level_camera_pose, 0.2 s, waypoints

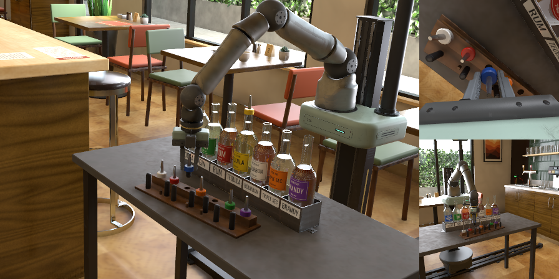R -25 645 1625, 0 100 0, 100 0 2, 29. Base. Camera 749, 2 32 95, 100 -6 0
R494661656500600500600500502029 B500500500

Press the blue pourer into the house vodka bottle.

R494650663500600500600500501019
